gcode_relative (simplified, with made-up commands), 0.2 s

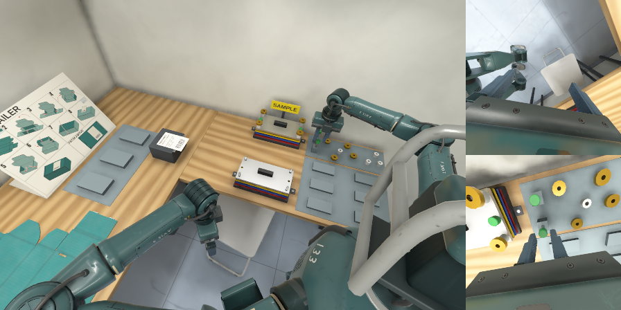R 544 -363 939, 1 0 -100, -65 -76 0, 28. L 320 221 998, 0 0 -100, 100 -10 0, 110. Base. Camera 67 263 1654, 58 -26 -77, -39 -92 2

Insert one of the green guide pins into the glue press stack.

T1 G91 G1 X0.2 Y0.0 Z-9.8 A0.0 B0.0 C0.2 S27.7
